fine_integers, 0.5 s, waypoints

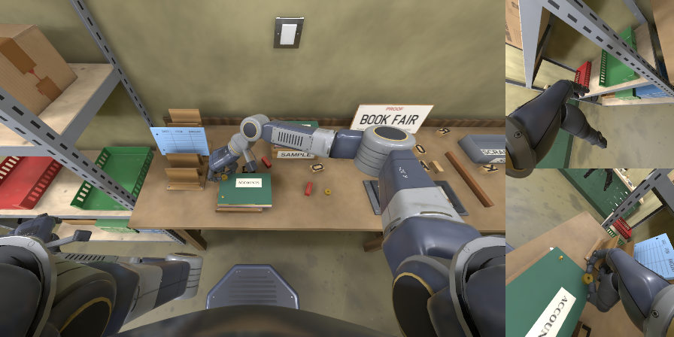R 449 103 59, 0 0 -100, -16 99 0, 3, tips 9 34 107, 26 60 109, 6 44 69, -9 40 63, -21 40 56. L 227 544 85, -7 34 -94, -85 -51 -13, 96, tips 15 12 123, 21 -106 124, 4 -106 125, -13 -107 122, -28 -104 102. Base. Head 0 56. Camera 104 1 628, 56 0 -83, 0 -100 0
44911,10338,5915,2498,-31288,-61,319,909,3391,10679,2557,6038,10857,645,4382,6875,-935,4013,6279,-2072,4018,5591,22710,54366,8453,-24986,13759,3250,9600,1508,1198,12309,2108,-10566,12424,399,-10619,12530,-1252,-10690,12154,-2812,-10438,10222,0,0,0,13,9773

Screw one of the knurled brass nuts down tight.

44870,10304,5821,2496,-31280,-70,0,1923,3963,10295,1949,5417,10467,647,4382,6886,-939,4016,6301,-2072,3918,5689,22698,54345,8470,-24982,13755,3250,9600,1508,1198,12309,2108,-10564,12424,399,-10618,12530,-1252,-10691,12154,-2812,-10437,10222,-1,1,0,12,9769
